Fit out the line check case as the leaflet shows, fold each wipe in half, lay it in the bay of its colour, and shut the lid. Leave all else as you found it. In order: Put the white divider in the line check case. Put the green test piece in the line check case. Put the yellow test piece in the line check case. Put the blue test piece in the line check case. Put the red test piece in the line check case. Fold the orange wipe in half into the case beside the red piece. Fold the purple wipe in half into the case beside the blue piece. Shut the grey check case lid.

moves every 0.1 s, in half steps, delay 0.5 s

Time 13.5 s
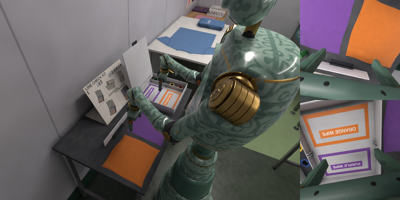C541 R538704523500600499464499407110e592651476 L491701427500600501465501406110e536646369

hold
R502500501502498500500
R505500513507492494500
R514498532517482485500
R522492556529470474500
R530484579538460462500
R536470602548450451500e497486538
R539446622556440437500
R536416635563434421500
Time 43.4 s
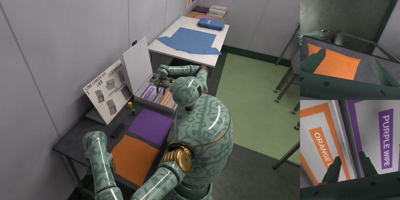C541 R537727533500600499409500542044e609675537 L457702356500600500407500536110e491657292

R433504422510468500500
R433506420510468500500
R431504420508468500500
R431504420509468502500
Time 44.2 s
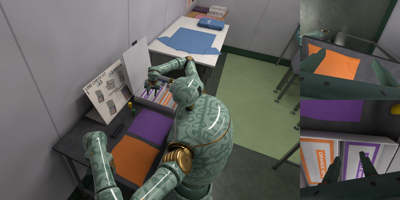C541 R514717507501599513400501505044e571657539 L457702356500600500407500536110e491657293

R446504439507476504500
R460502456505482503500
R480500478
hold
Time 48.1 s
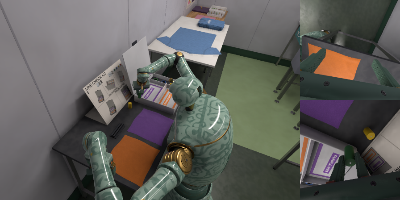C541 R498710510492597524404499472023e566650536 L457702356500600500407500536110e491657292

R541500599501506498500
R543500600501508498500
R544500602504508499500
R542498601504508499500
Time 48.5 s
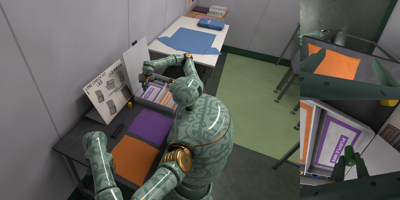C541 R507710531493597524403499477023e581656539 L457702356500600500407500536110e491657292

R542498601502508500500
R542500601502508500500
R541504599502508500500
R536522586502508500500
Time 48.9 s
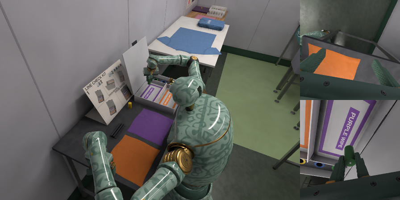C541 R515710552495597524402499482023e592661540 L457702356500600500407500536110e491657292

R530540571
R519550543
R508548517502502500500
R503528503
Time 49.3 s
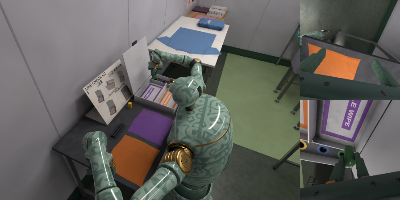C541 R524710574496597525401499487023e595664540 L457702356500600500407500536110e491657292

hold
R502500500
hold
hold
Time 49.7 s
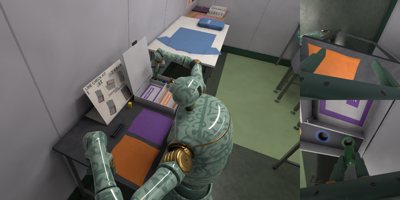C541 R529718586497597525401499490023e596667540 L457702356500600500407500536110e491657292

hold
R500514502
R499528502
R498532500
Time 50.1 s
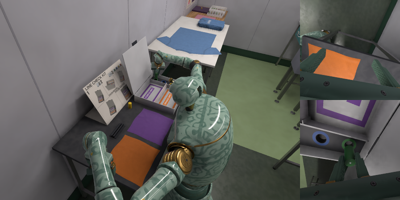C541 R529721586497597526400500491023e596667540 L457702356500600500407500536110e491657292

R500528500
R500530500
R502532500
R500520500
hold
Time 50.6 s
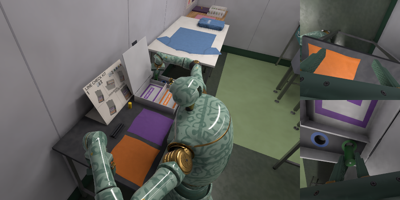C541 R529725587497597526400500491023e595668541 L457702356500600500407500536110e491657292

R502506500
hold
R502506500500500500514
R500506500498500499509
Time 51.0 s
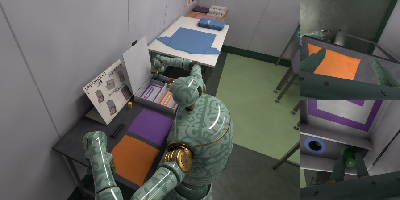C541 R529731587497597526400500491023e595669541 L457702356500600500407500536110e491657293

hold
hold
R501492498
R502470500
R501446498
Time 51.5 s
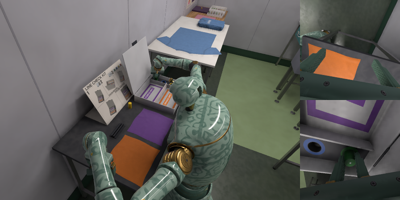C541 R529731587497596526400500491036e595669541 L457702356500600500407500536110e491657292

R500428484
R497426464
R486454434498508500500
R475490409496518501500
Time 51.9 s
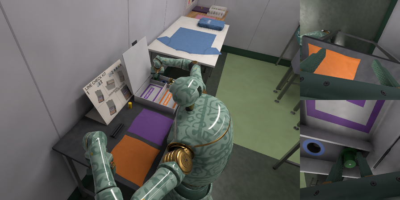C541 R529731587498597525400500491032e595669541 L457702356500600500407500536110e491657292

R465506400494528501500
R458504397491532504500
R456502398491534504500
R456502396490534502500
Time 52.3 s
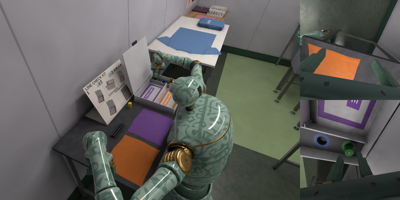C541 R528717581497597525400499491032e597667540 L457702356500600500407500536110e491657292

R454502396488534503500
R454502396489534505500
R456502396489536505500e441482496
R456502396489536505500
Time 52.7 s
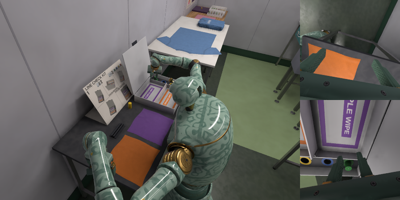C541 R520717560500598522401498512032e591665541 L457702356500600500407500536110e491657293

R454500396491534504500
R452502397491534504500
R450502399489534505500
R447502404489536505500
